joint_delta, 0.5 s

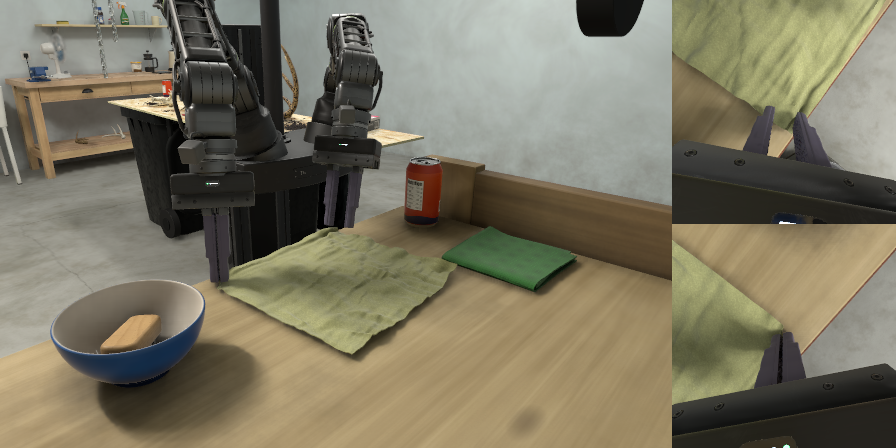R joints 38 30 5 80 -27 47 15, 534 -568 17, 19 -15 -97, -60 -80 1, 2. L joints -52 75 -17 47 11 55 -26, 536 -320 32, 14 -31 -94, -91 -41 0, 26. Torso joints 595. Camera 1108 -916 339, -65 67 -36, 72 70 0

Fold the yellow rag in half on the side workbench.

R500500500500500500500498 L502523510461488538459503
